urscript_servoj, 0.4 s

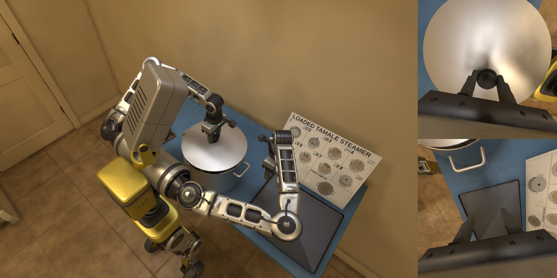R joints 113 74 -97 113 -79 101 129, 376 -339 254, 0 0 -100, 100 0 0, 58. L joints 125 5 -107 96 124 -75 -7, 355 -49 259, 0 0 -100, -100 -1 0, 41. Torso joints 473. Base. Camera -181 -513 1109, 47 43 -77, 66 -75 -2
servoj([1.9656, 1.2889, -1.6924, 1.9653, -1.3729, 1.7632, 2.2556]) # right
rq_move(121) # right
servoj([2.1761, 0.0796, -1.8656, 1.6824, 2.1651, -1.3103, -0.1289]) # left
rq_move(160) # left
set_torso([0.473])
set_base([0.000, 0.000, 0.0000])

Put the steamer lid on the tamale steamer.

servoj([1.9647, 1.2905, -1.6930, 1.9675, -1.3741, 1.7615, 2.2561]) # right
servoj([2.1562, 0.0660, -1.9041, 1.7029, 2.1430, -1.2568, -0.1164]) # left
rq_move(183) # left
set_base([0.000, 0.000, -0.0002])
